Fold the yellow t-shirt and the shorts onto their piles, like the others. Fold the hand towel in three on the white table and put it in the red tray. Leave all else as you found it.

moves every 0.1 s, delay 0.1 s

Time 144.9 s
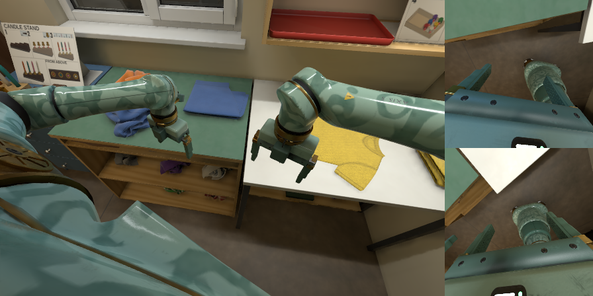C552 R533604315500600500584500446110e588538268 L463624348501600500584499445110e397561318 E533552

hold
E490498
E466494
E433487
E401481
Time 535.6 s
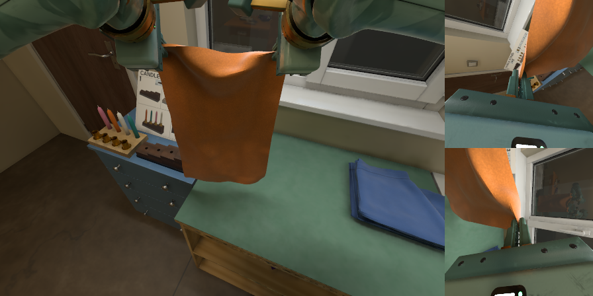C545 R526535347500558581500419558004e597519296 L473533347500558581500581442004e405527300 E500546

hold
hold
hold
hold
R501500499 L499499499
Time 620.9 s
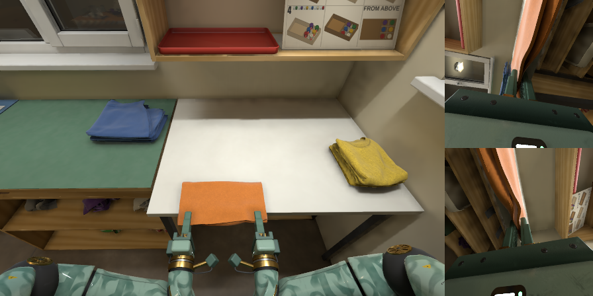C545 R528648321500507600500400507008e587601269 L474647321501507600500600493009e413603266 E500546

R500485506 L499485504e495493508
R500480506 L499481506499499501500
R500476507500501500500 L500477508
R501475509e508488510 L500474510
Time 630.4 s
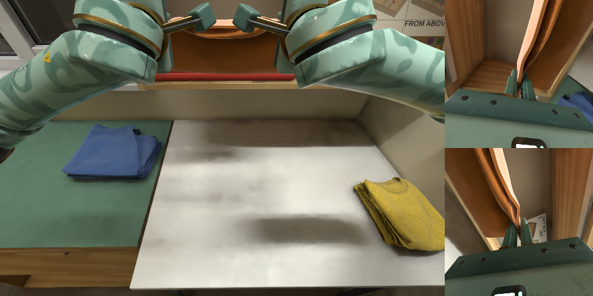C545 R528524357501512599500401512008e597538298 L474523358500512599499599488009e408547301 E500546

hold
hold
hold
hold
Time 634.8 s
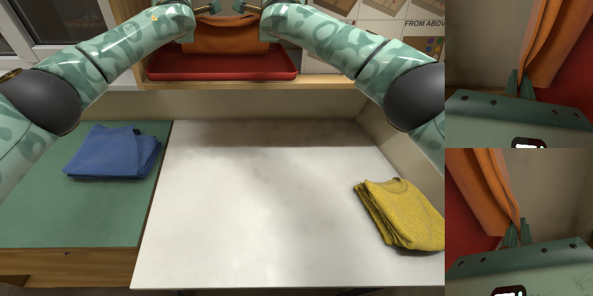C545 R530535420500522598501402522008e570535306 L477534421500522598500598478009e437537308 E500546

hold
hold
hold
hold
hold
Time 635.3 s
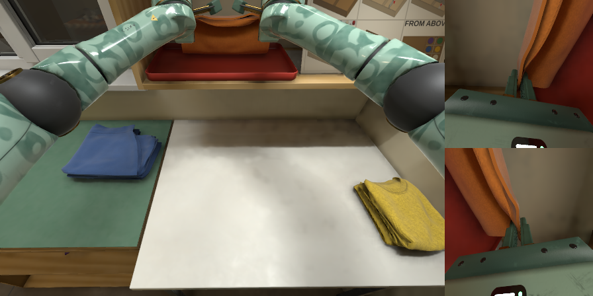C545 R530535420500522598501402522008e570535306 L477534421500522598500598478009e437537308 E500546

hold
hold
R500500497498500499500 L500501497498500500500
R500502495497500499500 L500502495497500500500
R501504493495500500500e505495499 L499503492496500500500
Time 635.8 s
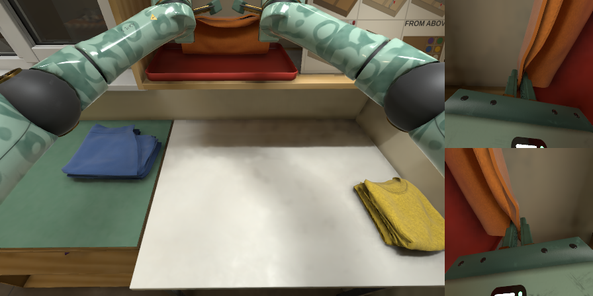C545 R530535419501524597500403524008e570535306 L477535420500524597500597476009e437537308 E500546

R501505491493500500500 L499505491494500500500
R500506489492501500500 L500506489492500500500
R500508488491501500500 L500507488491500500500e493496498
R500509488491500500500 L500509488491501500500
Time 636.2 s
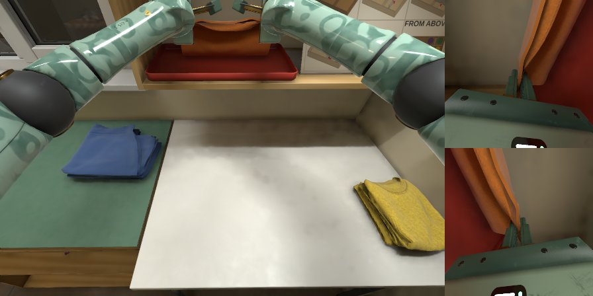C545 R530538415501534594500406534008e572533306 L477538416501534594500594466009e434537308 E500546

R500509488491500500500 L500509488491500500500
R500510489491500500500 L500509489491500500500
R500510489490500500500 L500509489490500500500
R500510489490500500500 L499510489490500500500
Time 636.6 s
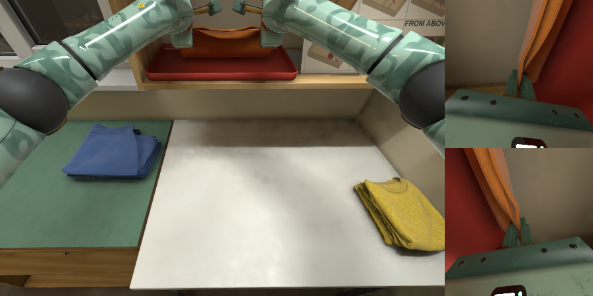C545 R530543410501546589500411546008e574533306 L477542411501546589500589454009e432536307 E500546

R500510489490500500500 L500510489491500500500
R501510489491500500500 L500510489491500500500
R500510489491500500500 L500510489491500500500
R500510489492501500500 L500510489492500500500
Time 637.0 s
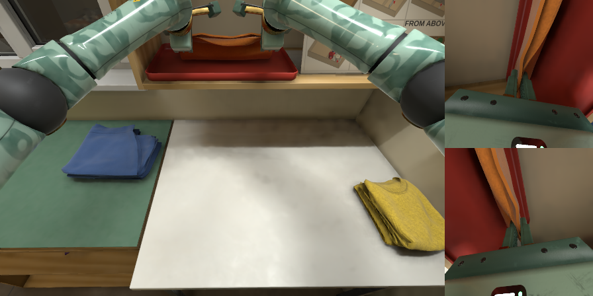C545 R530547407500556583500417556008e574533306 L477546407501556583500583444009e432536307 E500546

R500510489493501500500 L500510489493500500500
R500510489494500500500 L500510489494500500500
R501510489494500500500 L500509489495500500500
R501510490495500500500 L500509489495500500500
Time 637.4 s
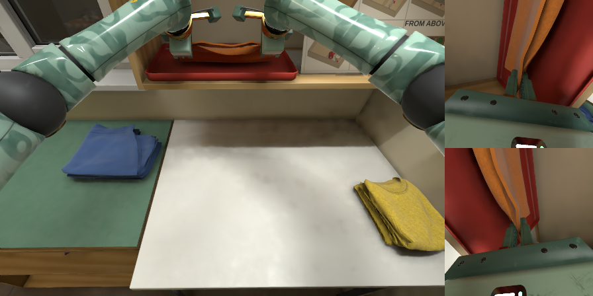C545 R530551402501564577500423564008e575533305 L477551403501563577499577437009e431538307 E500546

R500509490495500500500 L500510490495500500500
R500508491496500500500 L499509491496500500500
R500508491496500500500 L499508492496500500500
R500506493 L500505493
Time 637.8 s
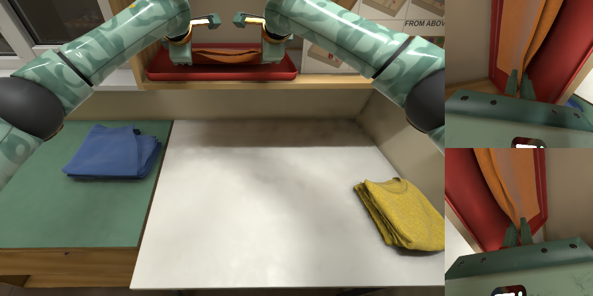C545 R530555398500568573500427568008e577535305 L476555399501568574499574432009e429539307 E500546

R500504495498500500500 L501504495498500500500
hold
hold
hold
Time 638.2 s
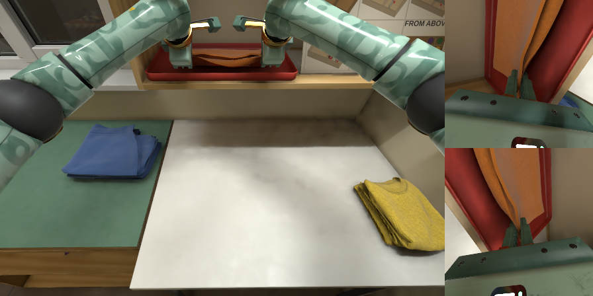C545 R530557397500570572500428570008e578535305 L477557398501570572499572430009e429540307 E500546

hold
hold
L500498498
R499499499
L499499499
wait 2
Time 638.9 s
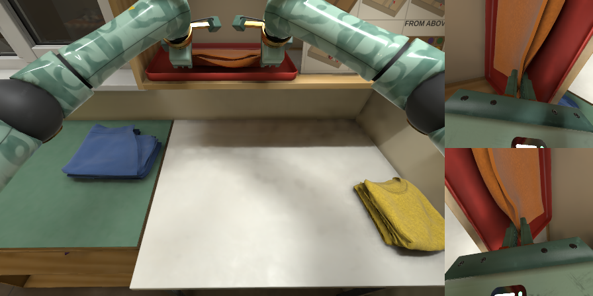C545 R530557397500570572500428570008e577535305 L477556397501569572499572431009e429540307 E500546

hold
R501500499
R501500498 L500500499
R500501498 L500501498
R500502498 L500502497
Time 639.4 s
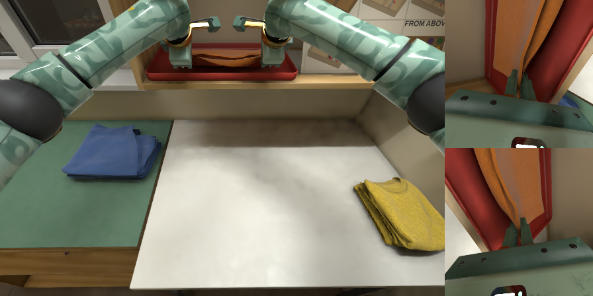C545 R530557397500570572500428570008e578535305 L477557397501569572499572431009e428540307 E500546

R500503497 L500503497
R500503497 L500503498499499500500
R500503497 L500503497
R500503497 L500503497
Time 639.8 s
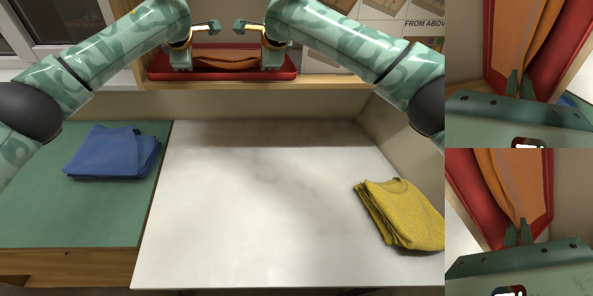C545 R530558396500570572500428570008e578536305 L477558397501570572500572430009e428541307 E500546

R500503497 L500504497
R500503497 L500503497
R501503498 L500502498
R501502498 L500502498
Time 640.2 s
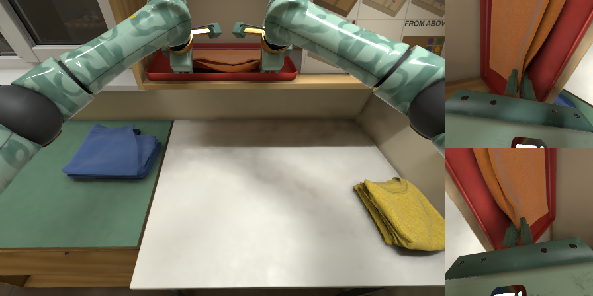C545 R530560395500570572500428570008e579537305 L477559396501570572500572430009e427542307 E500546

hold
L500501499
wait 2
R500497503500500500510 L500497503500500500509
R499494506500500500522 L500495505500500501521
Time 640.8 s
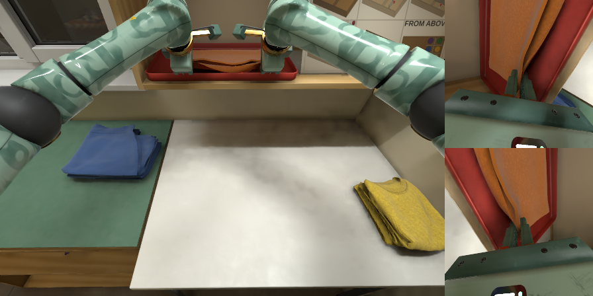C545 R530560395500570572500428570008e580537305 L477560396501570572500572430009e427542307 E500546

R499494505 L500495505
R499496502 L500498503
R500498501
hold
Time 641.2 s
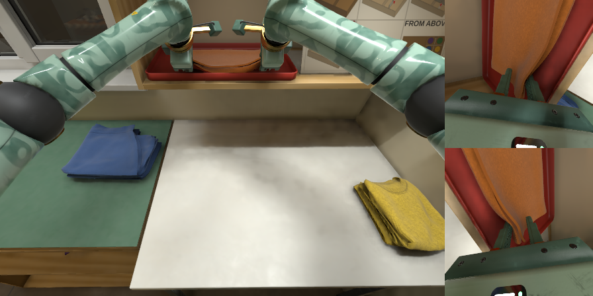C545 R530558397500570572500428570030e578536305 L476558398500570572499572430030e429541307 E500546

R500498498 L501498498
R500497497 L500497497
R500495495 L500495495
R499493492 L500493492
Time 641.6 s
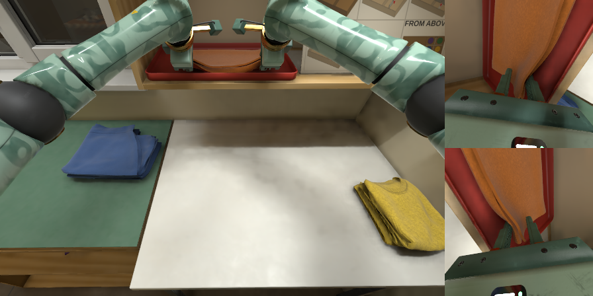C545 R530558397500570572500428570030e578536305 L477558397500570572499572430030e429541307 E500546

R500491489e507492498 L500491490
R500490488 L500490488
R500490487 L500490487
R500490486 L500490486
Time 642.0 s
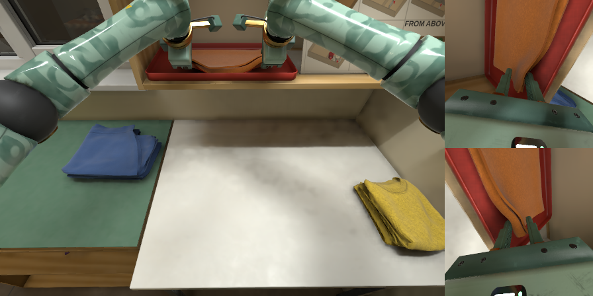C545 R530555392500570572500428570030e582533304 L477554393500570572499572430030e426540307 E500546

R500490485 L500489485
R500490485500500500505 L500489485500500500506e491493498
R500490484 L500490484
R500490483501500500508 L500491483501500500505
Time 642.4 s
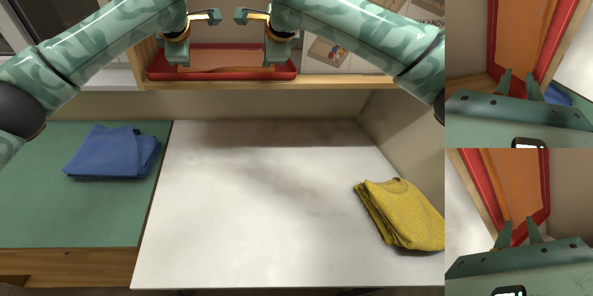C545 R530550386500569572500428569035e585531303 L477550387500569572499572431036e422538306 E500546

R500490481 L501490481
R500490479501500500504 L500489480501500500504
R500490478 L500489478501500500500
R500491477501501500503 L500490476501500500504
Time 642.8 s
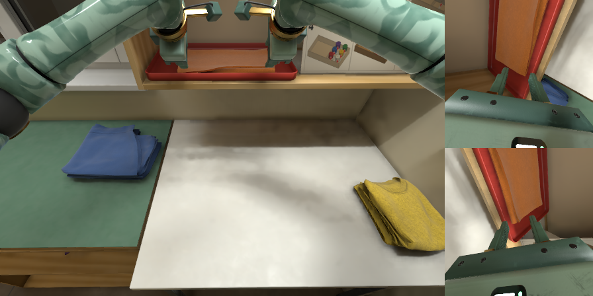C545 R530547379500568573500427568044e589530301 L477546380500568573499573432043e419536305 E500546

R499492476 L500492476501499500500
R499493475501500500505 L500493476501499500505
R500495475 L501495476501500500500
R500497476501500500506 L501497475501500500506
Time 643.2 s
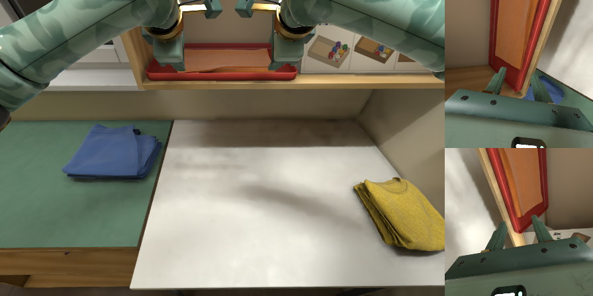C545 R530543367500566575501425566052e594526298 L477543368500566575500575434052e413534303 E500546

R500500476502500500500 L500500476501500500500
R500503476502500500506 L500502476502500500506
R500505475502500499500 L500505475
R499507475501500500506 L500507475501500500506
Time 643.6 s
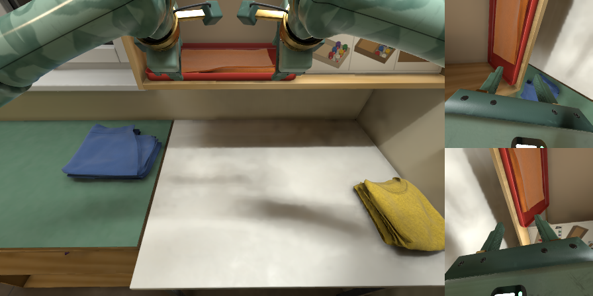C545 R530543359500564576501424564064e597525296 L477543359500564576500576436064e410533302 E500546

R499509475501500500500 L500509475502500500500
R500510476501500500500 L501510476
R500507485 L500507485
R500503494 L500502494
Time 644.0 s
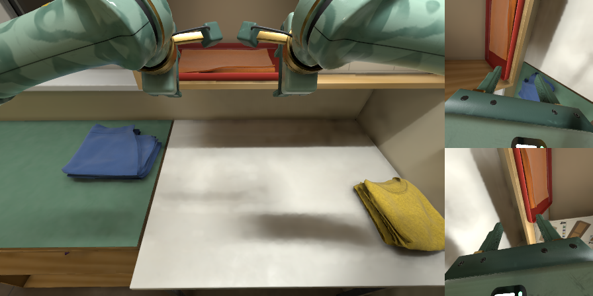C545 R530547348500562578501422562070e601525294 L477547349500562578500578438070e407532300 E500546

hold
hold
R502503498 L498504498
R504508495499500500503 L496509495499500500503
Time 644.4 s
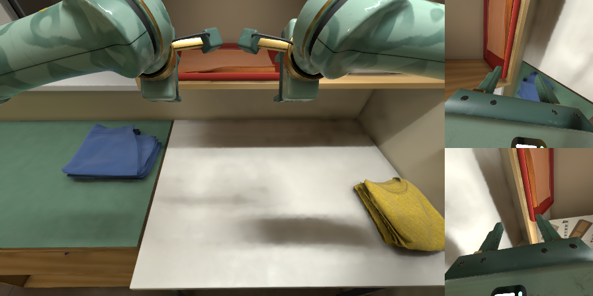C545 R530548347500563578501422563070e601525294 L476547347500563578500578437070e406531300 E500546

R507515493497500500500 L493515492497500500500
R510520491496500500503 L490519490496500500503
R512524489495500500500 L488524489495500500500
R514527487495500500500 L487527487495500500500
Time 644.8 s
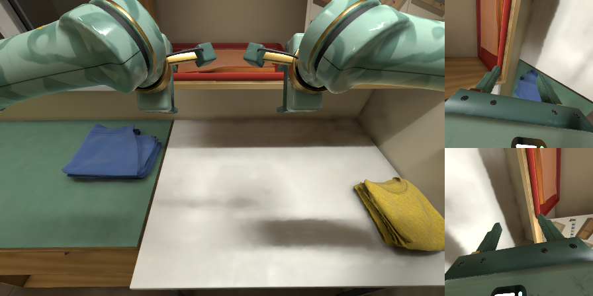C545 R533554344500565576500424565076e604527293 L474553345500565576500576435076e403534299 E500546

R514529486494500500500 L486529487494500501500
R515529487494500500505 L485529486494500501505
R515528487494500500500 L485529486494500500500
R515528486494500499503 L486529486494500500503
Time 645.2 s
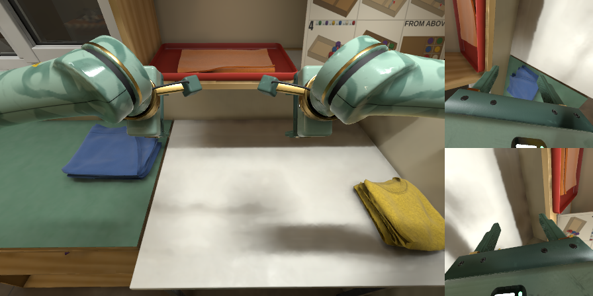C545 R539566339500571570500430571081e610533289 L468565339500571570499570429081e396540295 E500546

R514528486495500499500 L486529487494500500500
R514529487495501500503 L486529487495500500503
R515529487494501500500 L485529486495500500500
R514528487494500500500 L486527486494500500500
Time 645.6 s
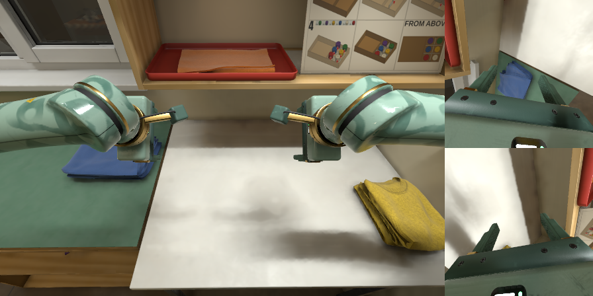C545 R545578333501576565501435576087e616539284 L461578334500577564499564423087e390546290 E500546

R513526488495500500500 L487525487494500500500
R511522489496500500503 L489522489496500500503
R509516491496500500500 L491518492497500500500
R506511494 L494512494497500500500
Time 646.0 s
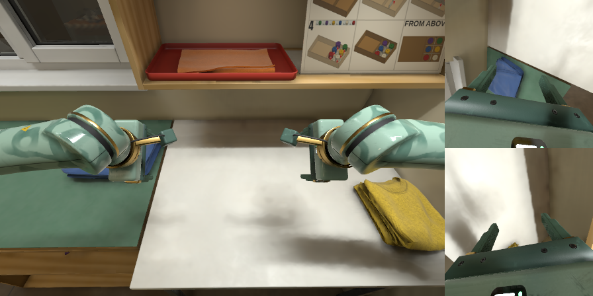C545 R550589328501581559501441581090e620545279 L456589329500581559499559419090e385552284 E500546

R503506497 L497505497
hold
hold
hold
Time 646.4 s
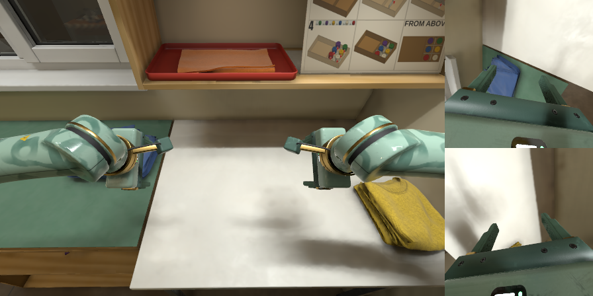C545 R552592327501582557501443582090e622546277 L454592327500583556499556417090e383553282 E500546

hold
hold
hold
hold
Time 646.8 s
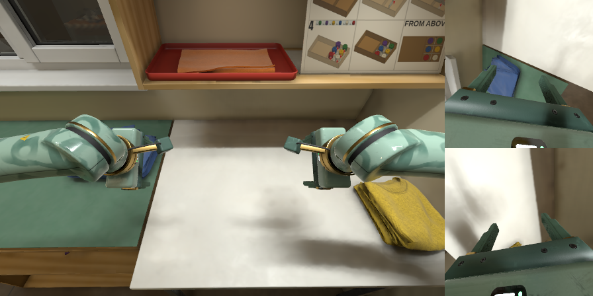C545 R552592327501582557501443582090e622546277 L454592327500583556499556417090e383553282 E500546

hold
hold
hold
hold
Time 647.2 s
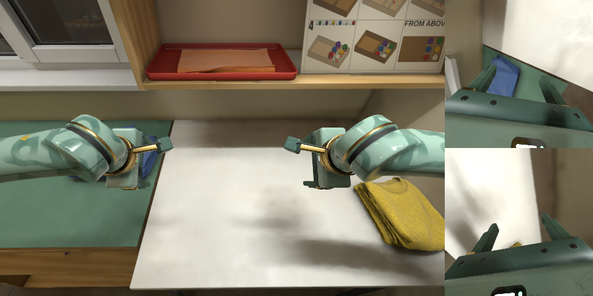C545 R552592327501582557501443582090e622546277 L454592327500583556499556417090e383553282 E500546

done
